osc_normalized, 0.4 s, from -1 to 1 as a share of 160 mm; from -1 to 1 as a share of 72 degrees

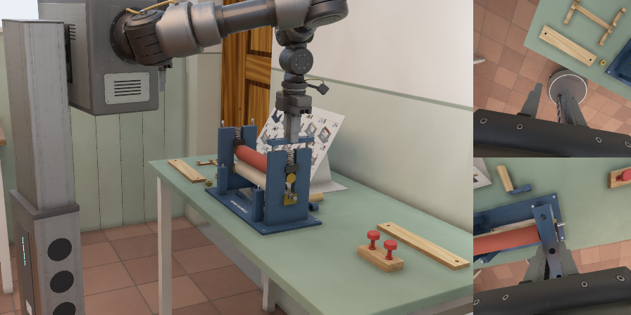R 462 -317 261, 0 0 -100, -19 -98 0, 24. L 417 332 319, 0 0 -100, 5 -100 0, 35. Base. Camera -504 -1303 582, 60 76 -27, 79 -61 3

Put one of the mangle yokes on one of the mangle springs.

[0.001, -0.001, -0.037, 0.000, 0.000, 0.000, 0.81, 0.000, 0.000, 0.000, 0.000, 0.000, 0.000, 0.37, 0.000, 0.000, 0.000]
